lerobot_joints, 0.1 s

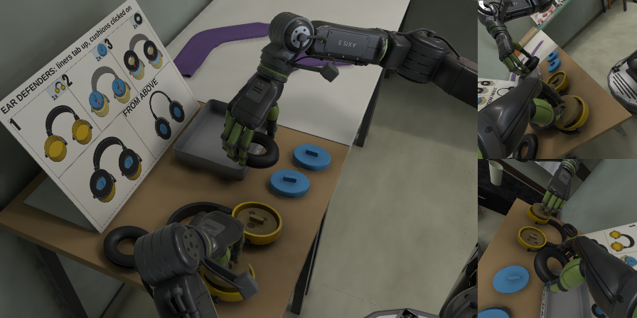R joints 91 10 -70 68 -78 77 150, 517 68 116, -1 0 -100, 6 100 0, 76, tips 15 4 126, 21 95 126, 4 95 125, -13 92 121, -27 90 109. L joints 44 61 -18 104 107 -93 -44, 412 284 75, 3 -10 -99, -19 98 -10, 3, tips 15 -39 123, 21 -57 125, 4 -57 125, -13 -52 122, -28 -54 109. Torso joints 230. Camera 135 601 760, 43 -54 -72, -78 -63 1
{"right_j1.pos": 91.0, "right_j2.pos": 10.4, "right_j3.pos": -70.1, "right_j4.pos": 67.6, "right_j5.pos": -78.4, "right_j6.pos": 76.9, "right_j7.pos": 150.5, "right_grip.pos": 79, "right_thumb_x.pos": 15.2, "right_thumb_y.pos": 4.1, "right_thumb_z.pos": 126.0, "right_index_x.pos": 20.9, "right_index_y.pos": 94.6, "right_index_z.pos": 126.0, "right_middle_x.pos": 3.7, "right_middle_y.pos": 95.1, "right_middle_z.pos": 125.4, "right_ring_x.pos": -12.8, "right_ring_y.pos": 92.1, "right_ring_z.pos": 121.4, "right_little_x.pos": -26.6, "right_little_y.pos": 90.4, "right_little_z.pos": 108.7, "left_j1.pos": 44.1, "left_j2.pos": 60.9, "left_j3.pos": -17.8, "left_j4.pos": 103.6, "left_j5.pos": 107.5, "left_j6.pos": -93.1, "left_j7.pos": -43.6, "left_grip.pos": 3, "left_thumb_x.pos": 15.1, "left_thumb_y.pos": -39.3, "left_thumb_z.pos": 123.0, "left_index_x.pos": 21.5, "left_index_y.pos": -56.9, "left_index_z.pos": 125.5, "left_middle_x.pos": 3.6, "left_middle_y.pos": -57.3, "left_middle_z.pos": 125.1, "left_ring_x.pos": -12.9, "left_ring_y.pos": -52.2, "left_ring_z.pos": 121.7, "left_little_x.pos": -28.0, "left_little_y.pos": -54.0, "left_little_z.pos": 109.0, "t1.pos": 229.7}

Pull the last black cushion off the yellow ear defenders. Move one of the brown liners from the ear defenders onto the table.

{"right_j1.pos": 91.7, "right_j2.pos": 14.5, "right_j3.pos": -70.0, "right_j4.pos": 64.4, "right_j5.pos": -79.7, "right_j6.pos": 76.8, "right_j7.pos": 151.7, "right_grip.pos": 63, "right_thumb_x.pos": 16.9, "right_thumb_y.pos": 42.7, "right_thumb_z.pos": 121.2, "right_index_x.pos": 19.9, "right_index_y.pos": 69.4, "right_index_z.pos": 125.9, "right_middle_x.pos": 4.5, "right_middle_y.pos": 83.3, "right_middle_z.pos": 124.7, "right_ring_x.pos": -12.8, "right_ring_y.pos": 89.2, "right_ring_z.pos": 121.4, "right_little_x.pos": -27.3, "right_little_y.pos": 93.8, "right_little_z.pos": 107.2, "left_j1.pos": 53.1, "left_j2.pos": 56.3, "left_j3.pos": -21.5, "left_j4.pos": 100.3, "left_j5.pos": 103.6, "left_j6.pos": -94.8, "left_j7.pos": -36.6, "left_grip.pos": 0, "left_thumb_x.pos": 16.1, "left_thumb_y.pos": -48.3, "left_thumb_z.pos": 120.0, "left_index_x.pos": 20.5, "left_index_y.pos": -47.9, "left_index_z.pos": 122.5, "left_middle_x.pos": 4.6, "left_middle_y.pos": -53.2, "left_middle_z.pos": 122.9, "left_ring_x.pos": -12.9, "left_ring_y.pos": -52.7, "left_ring_z.pos": 121.7, "left_little_x.pos": -28.0, "left_little_y.pos": -54.0, "left_little_z.pos": 109.0, "t1.pos": 229.9}
